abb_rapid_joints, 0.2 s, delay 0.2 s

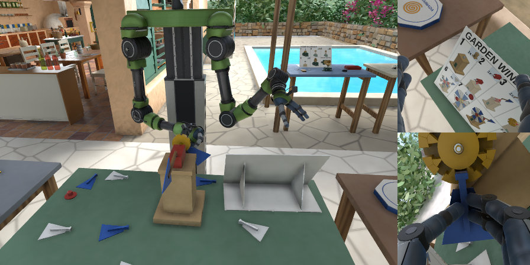R joints -63 -9 99 -127 -38 -108, 452 120 239, 99 3 -11, -6 -70 -71, 2, tips 0 -8 144, 12 11 146, -12 11 146. L joints 65 5 138 57 -101 89, 380 563 360, 54 50 -68, 72 -69 6, 126, tips 0 75 145, 12 -74 147, -12 -74 147. Torso joints 615. Base. Camera 1417 260 797, -89 -11 -44, -11 99 -2
T_ROB_R: MoveAbsJ [-63.0,-9.3,99.3,-127.2,-38.4,-108.1], vmax, fine, tool0;
T_ROB_R: g_MoveTo 2.0;
T_ROB_R: Set_thumb [0.0,-8.0,144.3];
T_ROB_R: Set_index [11.5,11.0,146.3];
T_ROB_R: Set_middle [-11.5,11.1,146.2];
T_ROB_L: MoveAbsJ [65.3,4.8,138.2,56.7,-101.1,88.5], vmax, fine, tool0;
T_ROB_L: g_MoveTo 126.1;
T_ROB_L: Set_thumb [0.0,75.2,145.4];
T_ROB_L: Set_index [11.5,-74.1,146.5];
T_ROB_L: Set_middle [-11.5,-74.1,146.5];
Set_torso [615.2];
Set_base [0.0,0.0,0.0];

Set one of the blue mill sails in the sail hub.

T_ROB_R: MoveAbsJ [-62.8,-8.6,98.1,-128.4,-39.7,-107.6], vmax, fine, tool0;
T_ROB_R: g_MoveTo 0.0;
T_ROB_R: Set_thumb [0.0,8.1,136.3];
T_ROB_R: Set_index [11.5,-6.8,138.3];
T_ROB_R: Set_middle [-11.5,-6.7,138.2];
